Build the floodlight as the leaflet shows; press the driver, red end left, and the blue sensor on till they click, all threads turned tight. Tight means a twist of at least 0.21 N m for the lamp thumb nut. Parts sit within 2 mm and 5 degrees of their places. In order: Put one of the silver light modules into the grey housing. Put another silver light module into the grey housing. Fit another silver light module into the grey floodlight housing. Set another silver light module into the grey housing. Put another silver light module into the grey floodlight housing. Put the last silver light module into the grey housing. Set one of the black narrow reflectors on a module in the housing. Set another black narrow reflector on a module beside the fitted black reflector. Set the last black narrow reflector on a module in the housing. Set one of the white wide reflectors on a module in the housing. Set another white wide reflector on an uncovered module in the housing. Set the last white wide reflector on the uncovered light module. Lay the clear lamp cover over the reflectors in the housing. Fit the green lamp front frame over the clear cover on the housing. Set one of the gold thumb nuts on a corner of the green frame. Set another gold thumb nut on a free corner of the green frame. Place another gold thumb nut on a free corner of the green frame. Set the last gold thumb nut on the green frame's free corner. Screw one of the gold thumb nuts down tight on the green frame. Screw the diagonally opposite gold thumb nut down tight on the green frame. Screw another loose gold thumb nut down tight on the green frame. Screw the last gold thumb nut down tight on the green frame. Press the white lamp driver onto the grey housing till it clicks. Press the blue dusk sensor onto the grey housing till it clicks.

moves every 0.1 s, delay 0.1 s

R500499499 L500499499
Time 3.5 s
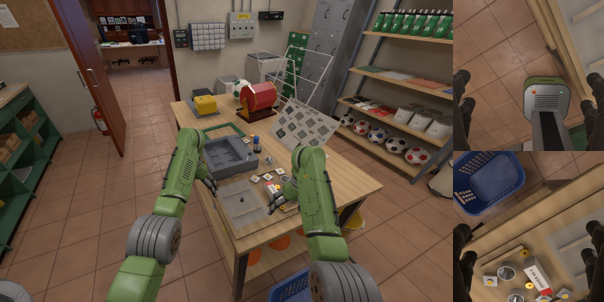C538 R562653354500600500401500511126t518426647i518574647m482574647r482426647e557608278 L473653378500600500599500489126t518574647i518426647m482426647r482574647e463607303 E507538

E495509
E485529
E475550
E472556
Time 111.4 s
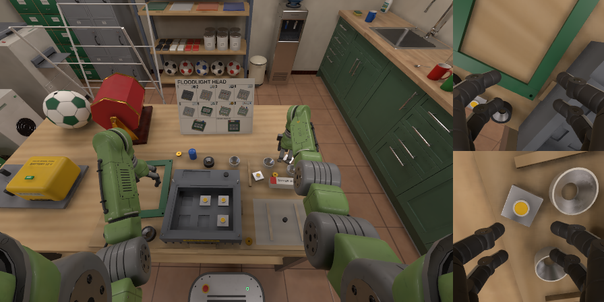C552 R573684389500600501479500402051t518466646i518533647m482534647r482466647e562611312 L424664335500600500585500553062t518539647i518461646m482461647r482539647e448620263 E500552

R506499498499518500500
R506499498500518500500
R505499498500516500500
R504500497500515500500
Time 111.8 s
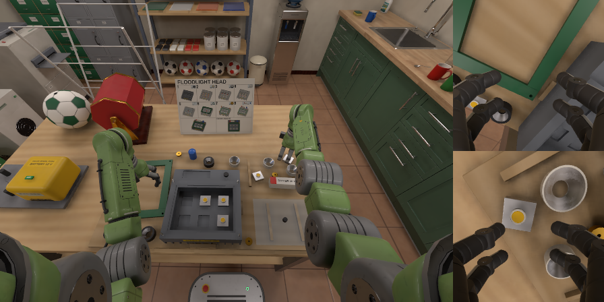C552 R575683388500600500455500411052t518466646i518534647m482534647r482466647e563611312 L424664335500600500585500553062t518539647i518461646m482461647r482539647e448620263 E500552

R503499499500511500500
R502501498500507500500
hold
hold
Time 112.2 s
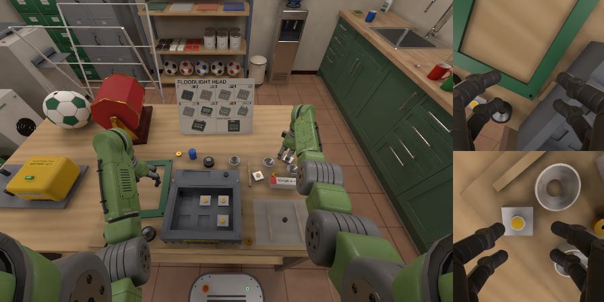C552 R576684388500600500441500420052t518466646i518534647m482534647r482466647e564611312 L424664335500600500585500553062t518539647i518461646m482461647r482539647e448620263 E500552

hold
R500498499500497500500t500505500i500494500m500495500r500506500
R500497499500494500500t500511500i500488500m500489500r500511500
R500496499500489500500t500512500i500487500m500488500r500512500
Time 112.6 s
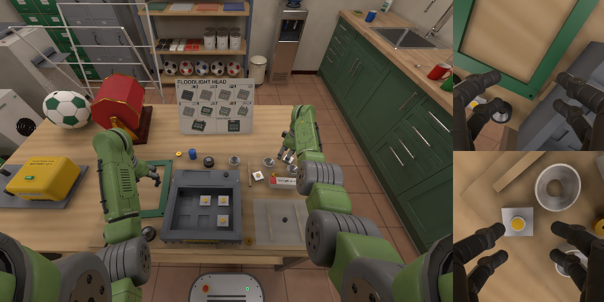C552 R577684388500600500440500420051t518466646i518534647m482534647r482466647e564611312 L424664335500600500585500553062t518539647i518461646m482461647r482539647e448620263 E500552

R501496500500484500500t500503499i500494498m500495499r500505499
R501496500500481500500t500513496i500480493m500481494r500519494
R500496500500480500500t500503500i500498500m500497500r500503500
R500496501500480500500t500508498i500489497m500489497r500511497
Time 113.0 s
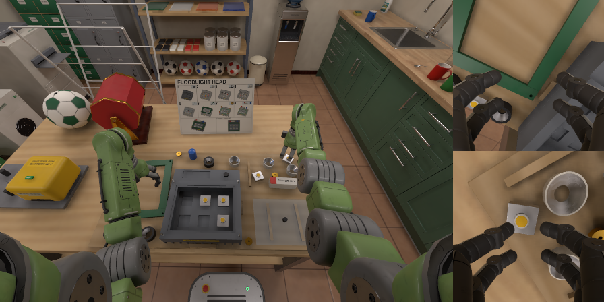C552 R577683389500600500459500409023t518479645i518518645m482520645r482481645e564609313 L424664335500600500585500553062t518539647i518461646m482461647r482539647e448620263 E500552

R500497501501482500500t500496502i500507503m500505503r500494503
R500498500500486500500m500505502
R500498499500491500500t500496502
hold
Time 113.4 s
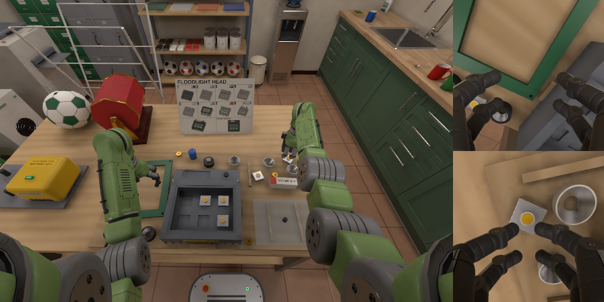C552 R577682389500600500484500401020t518481646i518517646m482517646r482482646e565608314 L424664335500600500585500553062t518539647i518461646m482461647r482539647e448620263 E500552

R500499498500499500500
hold
hold
R500503498
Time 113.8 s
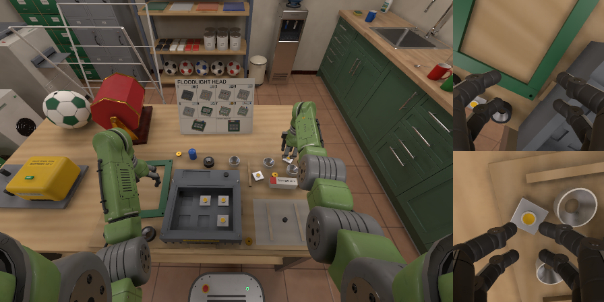C552 R577681390500600500488500401024t518480647i518519646m482520646r482480647e565607314 L424664335500600500585500553062t518539647i518461646m482461647r482539647e448620263 E500552

R500508498
R500513497
R500515498e501499503
R500515498e500499505
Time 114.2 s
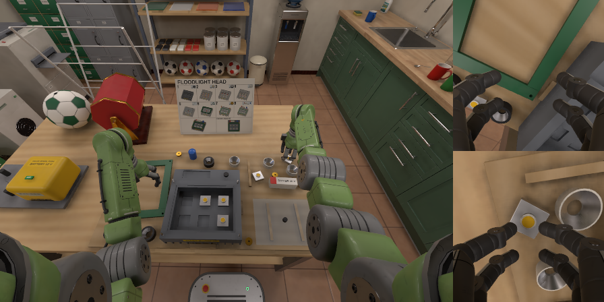C552 R577686389500600499488499401024t518480647i518519646m482520646r482480647e565608314 L424664335500600500585500553062t518539647i518461646m482461647r482539647e448620263 E500552

R499511499e500499503
R499506498e500500502
Re500499502
hold
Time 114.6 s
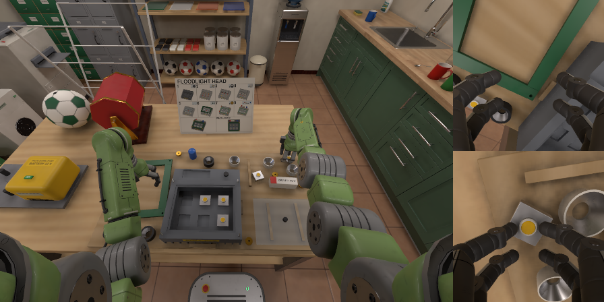C552 R577689390500600500487500401023t518480647i518520646m482520646r482480647e565607315 L424663335500600500585500553062t518539647i518461646m482461647r482539647e448620263 E500552

Rt500503500i500498500m500498500r500503500
Rt500505500i500496500m500495500r500505500
Rr500505500
Rt500504500i500496500m500495500r500504500
Rt500505498i500492497m500493497r500508497
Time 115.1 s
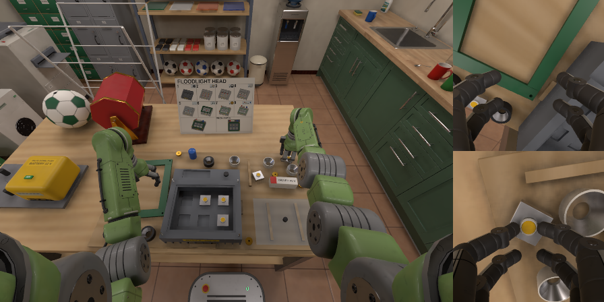C552 R577689390500600500487500401018t518484647i518517646m482516646r482484647e565607315 L424663335500600500585500553062t518539647i518461646m482461647r482539647e448620264 E500552

hold
Rt500507498i500491497m500494498r500507497
hold
hold
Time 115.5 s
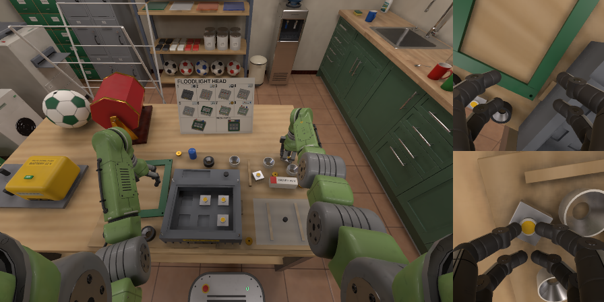C552 R577689390500600500487500401014t518485646i518515646m482509644r482492644e565607315 L424663335500600500585500553062t518539647i518461646m482461647r482539647e448620264 E500552

hold
hold
R497501497
R494501496
R491502496
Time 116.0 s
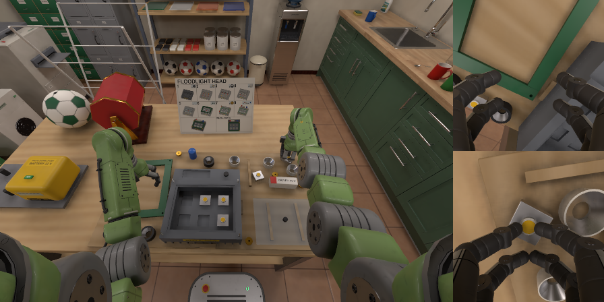C552 R577689390500600500487500401012t519486646i518514645m482508644r482493644e565607315 L424663335500600500585500553062t518539647i518461646m482461647r482539647e448620264 E500552

R489503496
R489503495i500494498m500498499r500502500
R491501496t500501499i500498499m500499499r500501500
Rt500498501i500502501m500502501r500498501
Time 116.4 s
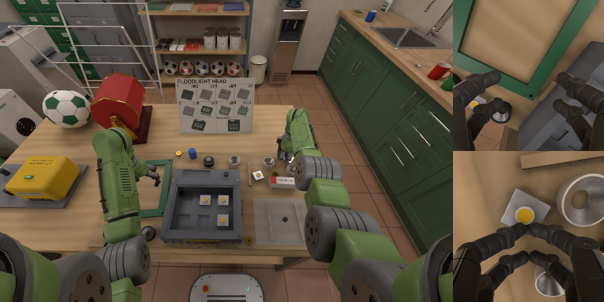C552 R573689389500600500488500401002t518491645i518509644m482508644r482493644e563609314 L424663335500600500585500553062t518539647i518461646m482461647r482539647e447620264 E500552

Rt500493501i500507502m500507502r500493502
Rt500491502i500510503m500510503r500489503
Rt500492502m500508502r500491502
Rt500494502
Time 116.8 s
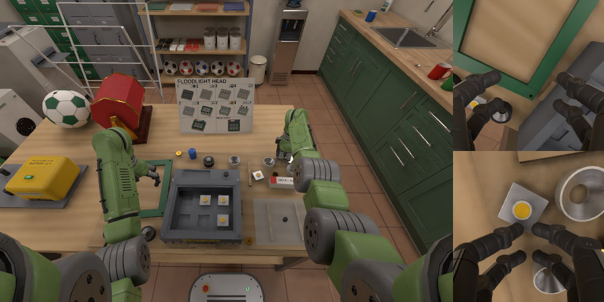C552 R572689389500600500487500401011t518486645i518513645m482513646r482487646e562609314 L424663335500600500585500553062t518539647i518461646m482461647r482539647e448620264 E500552

R500499498t500493501i500504500m500503500r500496500
R500494498t500487501i500508500m500508500r500492500
R500489498t500481500i500513500m500513500r500487500
R500487499t500485500i500514500m500514500r500486500
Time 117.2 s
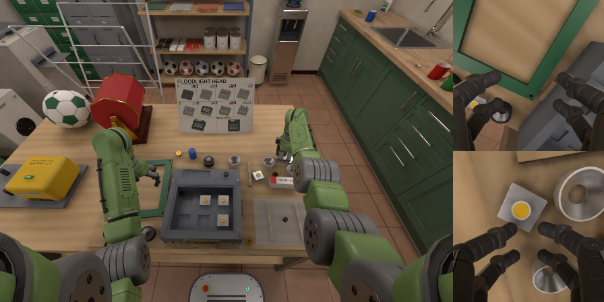C552 R572688388500600500487500401027t518477647i518520646m482520647r482480647e562610313 L424663335500600500585500553062t518539647i518461646m482461647r482539647e448620264 E500552

R501489498500502500500t500494500m500510500
R502490498500507500500
R503491498500511500500t500502500
R505494498500514500500
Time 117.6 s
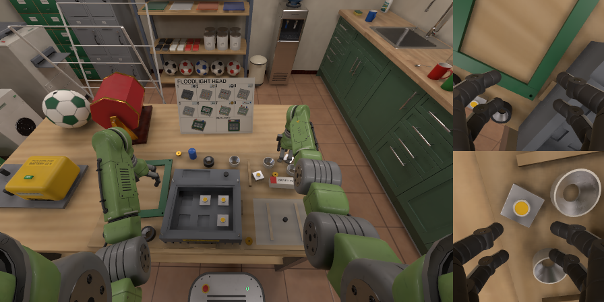C552 R572684388500600500483500401053t518465647i518533646m482533647r482467647e562609312 L424663335500600500585500553062t518539647i518461646m482461647r482539647e448620263 E500552

R506497498500517500500
R506499498500518500500
R506499498500518500500
R505500498500517500500
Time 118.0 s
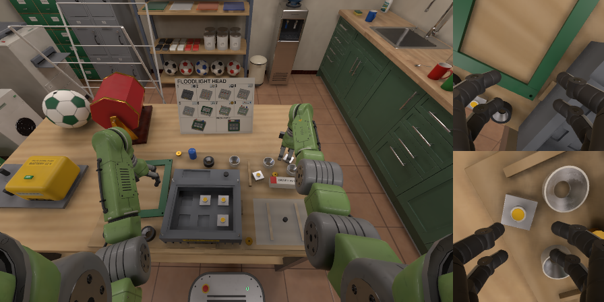C552 R574682388500600500461500408052t518466647i518534646m482534647r482466647e563610312 L424663335500600500585500553062t518539647i518461646m482461647r482539647e448620263 E500552

R505500498500515500500
R503500498500511500500
R502500499500507500500
hold
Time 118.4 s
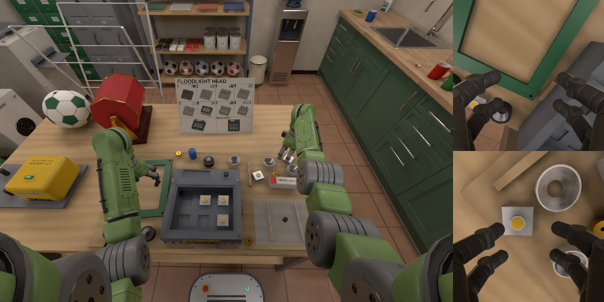C552 R576683388500600500442500418052t518466647i518534646m482534647r482466647e564610312 L424663335500600500585500553062t518539647i518461646m482461647r482539647e447620263 E500552

hold
R500499498
hold
Rt500503500i500498500m500497500r500503500
R500498499501499500500t500509500i500492500m500492500r500508500
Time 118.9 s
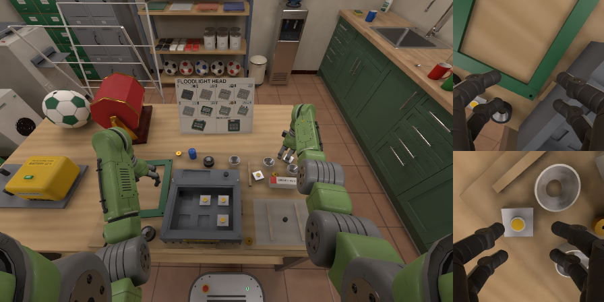C552 R577683388500600500440500420052t518466647i518534646m482534647r482466647e564610312 L424663335500600500585500553062t518539647i518461646m482461647r482539647e447620263 E500552

R500497499501498500500t500512500i500488500m500488500r500512500
R500497500500495500500t500511500i500489500m500489500r500511500e500493505
R500496501500493500500t500508498i500489498m500488497r500512497e501490507
R500495502500490500500t500502500i500499500m500498500r500501500
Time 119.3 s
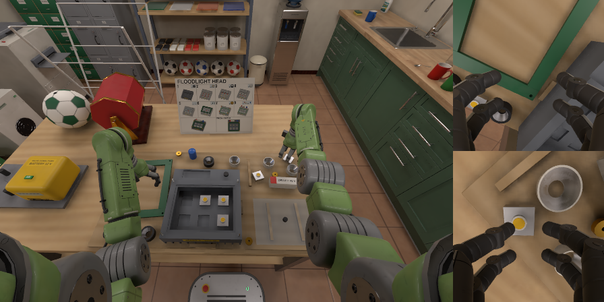C552 R577683389500600500444500417028t518479647i518522646m482522647r482478647e564610312 L424663335500600500585500553062t518539647i518461646m482461647r482539647e447620263 E500552

R501496502500489500500t500503499i500496499m500496499r500504499
R501496503500489500500t500511496i500486495m500486495r500514495
R501496501500491500500t500501500i500498500m500498500r500502500
R500497500501494500500t500496502i500504502m500505502r500495502
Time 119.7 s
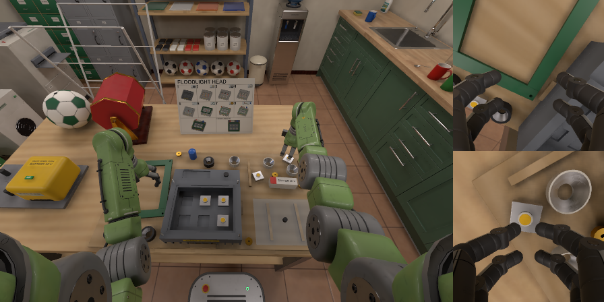C552 R577682390500600500457500410010t518487644i518512643m482511643r482488643e565607314 L424664335500600500585500553062t518539647i518461646m482461647r482539647e448620263 E500552

R500498499501496500500
Rt500497501
hold
R500499499
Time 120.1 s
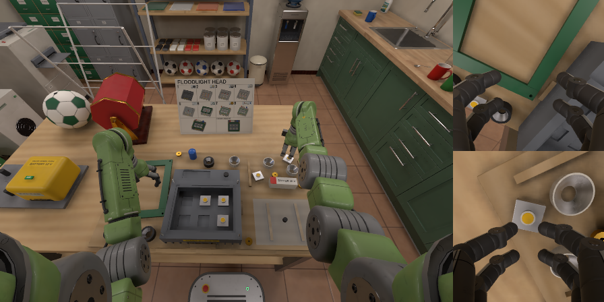C552 R577681390500600501462500407023t518481647i518519646m482519646r482481646e565607314 L424664335500600500585500553062t518539647i518461646m482461647r482539647e448620263 E500552

hold
hold
R500504498
R500509497499499499500
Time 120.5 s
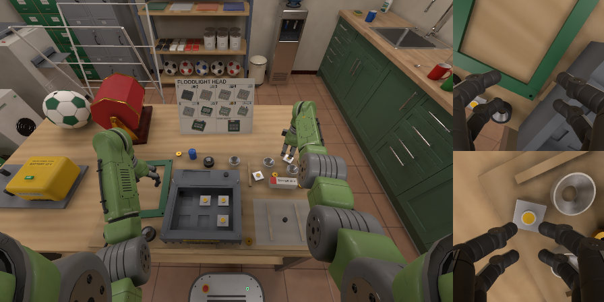C552 R577681391500600501462500407023t518480647i518519646m482519646r482480646e565606315 L424664335500600500585500553062t518539647i518461646m482461647r482539647e448620263 E500552

R500513497
R500514499
R500514499
R500511499
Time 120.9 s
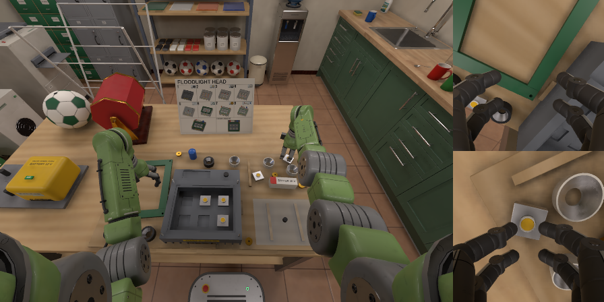C552 R577687390501600499463500407023t518480647i518519646m482519646r482480646e565606316 L424664335500600500585500553062t518539647i518461646m482461647r482539647e448620263 E500552

R499506498
hold
Rt500499500
R500501497t500502500i500498500m500498500r500502500
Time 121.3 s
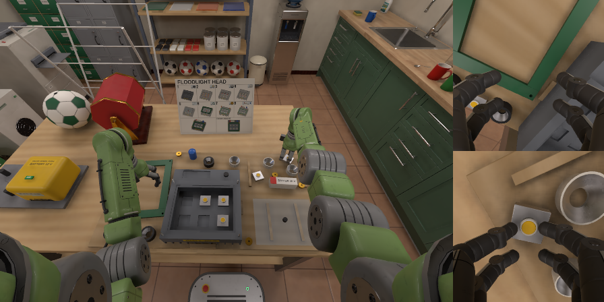C552 R577689391501600500463500407023t519481646i518519646m482519646r482480646e565605317 L424664335500600500585500553062t518539647i518461646m482461647r482539647e448620263 E500552

Rt500505500i500496500m500496500r500504500
Rm500495500r500505500
Rt500504500i500496500m500496500r500505500
Rt500505498i500492497m500493497r500507497
Rm500494497r500506497
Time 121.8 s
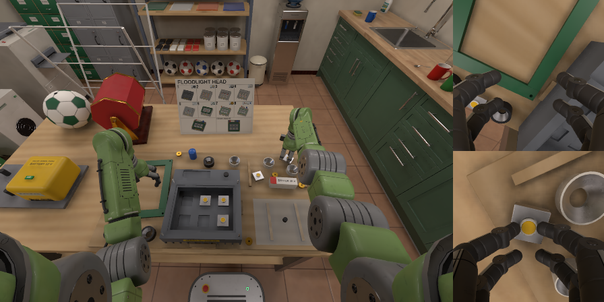C552 R577689391501600500463500407017t519484647i518517646m482516646r482484646e565606317 L424664335500600500585500553062t518539647i518461646m482461647r482539647e448620264 E500552

Rt500506498i500491497m500493498r500506498
Ri500492498m500496499
hold
hold
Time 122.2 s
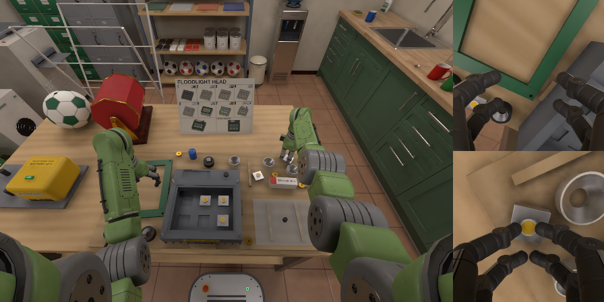C552 R577690391501600500463500407014t519485646i518515646m482508644r482491644e565606317 L424664335500600500585500553062t518539647i518461646m482461647r482539647e448620264 E500552

R499501497
R497501497
R494501497
R490501496t500506498i500493498
R488501495i500495499
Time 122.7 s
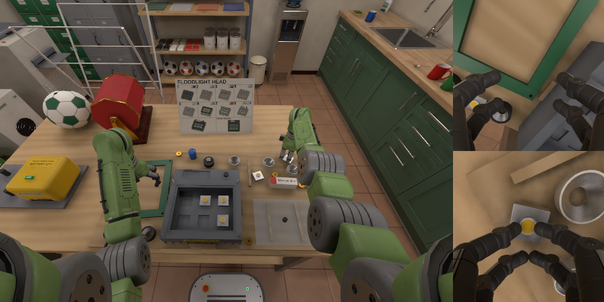C552 R577689391501600500463500407013t519485646i518514646m482507644r482492644e564606317 L424664335500600500585500553062t518539647i518461646m482461647r482539647e448620264 E500552

R489502495i500498500
R492501496t500504499i500497499m500499500r500501500
R496499497t500500501i500501500m500501501r500499501
R498499497t500494502i500506501m500507502r500494502
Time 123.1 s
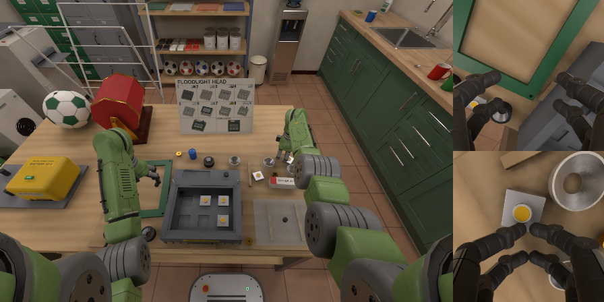C552 R573690390501600500463500407003t519491644i518509644m482507644r482492644e562608315 L424664335500600500585500553062t518539647i518461646m482461647r482539647e448620263 E500552

Rt500491502i500510502m500510502r500490502
Rt500491502i500508502m500509502
Rt500492501
R500499499t500492502i500503501m500504501r500497501
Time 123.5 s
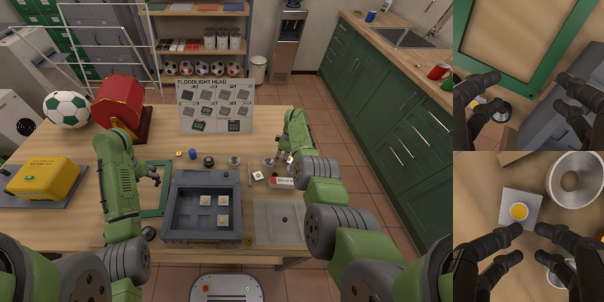C552 R572690390501600500463500407015t519486646i518516646m482516646r482484646e562609315 L424664335500600500585500553062t518539647i518461646m482461647r482539647e448620264 E500552

R500494499t500486501i500508500m500508500r500492500
R501489498t500480500i500513500m500513500r500487500
R501487498500501501500i500514500m500514500r500486500
R502488498500503501500t500495500r500490500
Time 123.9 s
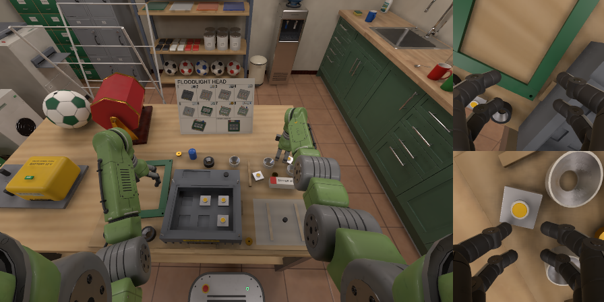C552 R572688389501600500463500407038t519470647i518524646m482524646r482476646e562609314 L424664335500600500585500553062t518539647i518461646m482461647r482539647e448620263 E500552

R504490497500507500500
R507491495500510500500
R508494495500513500500t500501500
R509498496500514500500
